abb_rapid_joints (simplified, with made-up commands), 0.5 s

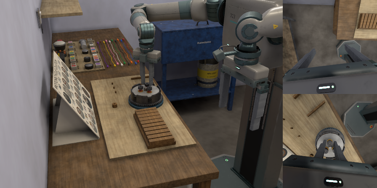R joints 75 56 -84 132 -100 91 -142, 448 -256 907, 0 0 -100, -61 79 0, 32. L joints -27 121 27 124 112 -73 45, 455 391 1080, 0 0 -100, 0 -100 0, 128. Torso joints 719. Base. Camera 1021 976 1552, -36 -81 -46, -91 41 -2
T_ROB_R: MoveAbsJ [75.3,55.7,-84.2,131.8,-100.4,90.6,-141.9], v10, fine, tool0;
T_ROB_R: g_MoveTo 32.5;
T_ROB_L: MoveAbsJ [-26.6,120.9,27.2,124.1,111.6,-72.7,45.1], v10, fine, tool0;
T_ROB_L: g_MoveTo 128.0;
Set_torso [718.6];
Set_base [0.0,0.0,0.0];

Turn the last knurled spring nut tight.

T_ROB_R: MoveAbsJ [72.1,55.2,-80.3,131.8,-101.0,93.0,-70.0], v40, fine, tool0;
T_ROB_R: g_MoveTo 0.5;
T_ROB_L: MoveAbsJ [-26.6,120.9,27.3,124.1,111.7,-72.7,45.1], v10, fine, tool0;
Set_base [0.0,0.1,0.0];
